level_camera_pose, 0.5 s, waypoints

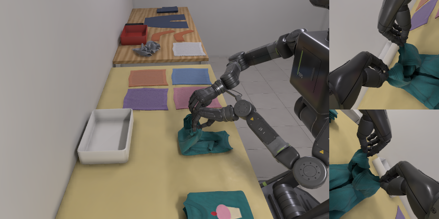R 119 686 1060, -52 86 0, -70 -42 -58, 0, tips 15 49 122, 22 55 127, 5 48 124, -13 47 122, -27 49 109. L 120 685 939, -51 86 -1, 73 43 -54, 0, tips 18 -48 121, 25 -59 127, 5 -51 125, -12 -47 122, -28 -49 109. Base. Camera 823, -1 53 85, 100 3 0
R530671515448586500430458442000t500500500i500500500m500500500r500500500l500500500 L530671485449586499573543446000t500500500i500500500m500500500r500500500l500500500 B500500500

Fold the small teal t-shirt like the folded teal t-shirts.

R535673516429571499443442443000t505530481i497474488m499492495 L536673484430571498560558446000t502475485i495525489m500507495l500499500 B499500500
